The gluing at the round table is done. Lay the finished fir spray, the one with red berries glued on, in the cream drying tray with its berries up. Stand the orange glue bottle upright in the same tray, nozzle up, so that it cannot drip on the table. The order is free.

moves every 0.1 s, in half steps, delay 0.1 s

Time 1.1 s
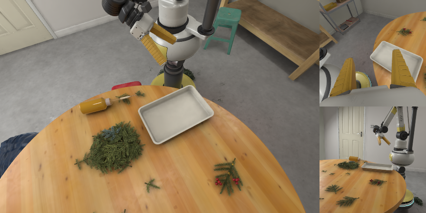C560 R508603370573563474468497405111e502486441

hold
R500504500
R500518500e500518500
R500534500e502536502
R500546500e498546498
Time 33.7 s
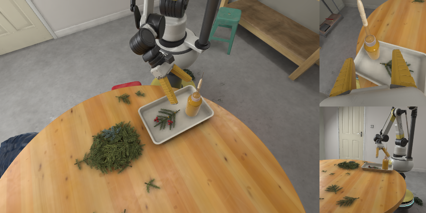C560 R520630343561571464449500414111e505509432

R488486508
hold
hold
hold
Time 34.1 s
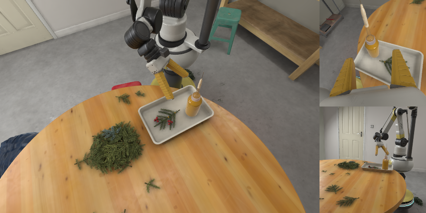C560 R518628345561571464449500414111e506509434

hold
hold
hold
hold
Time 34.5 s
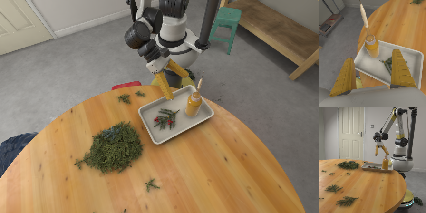C560 R518628345561571464449500414111e506509434

hold
hold
hold
hold
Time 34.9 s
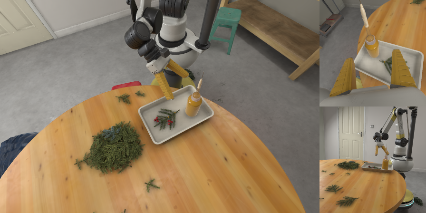C560 R518628345561571464449500414111e506509434

done
